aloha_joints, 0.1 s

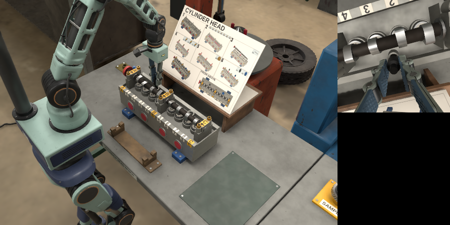R joints 14 25 21 117 -14 41 14, 455 31 187, 0 0 -100, -3 100 0, 22. Torso joints 426. Base. Camera -248 -859 1120, 46 53 -71, 75 -66 0
[0.236, 0.445, 0.367, 2.033, -0.239, 0.707, 0.249, 0.16, 0.426, 0.000, 0.000, 0.000]

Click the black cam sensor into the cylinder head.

[0.230, 0.459, 0.360, 2.038, -0.247, 0.688, 0.256, 0.00, 0.426, 0.000, 0.000, 0.000]
